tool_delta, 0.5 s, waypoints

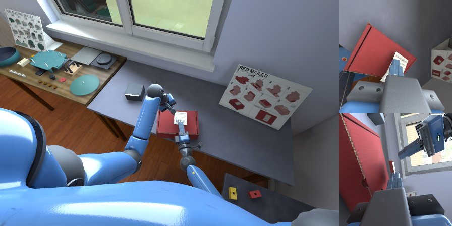R 65 731 377, -11 7 99, -1 -100 7, 0. L 17 706 464, 37 91 17, 83 -41 38, 0. Base. Head 12 58. Camera 868, 0 85 53, 100 0 0

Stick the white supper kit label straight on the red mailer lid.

R514496497500506500499 L500500500 B500500500
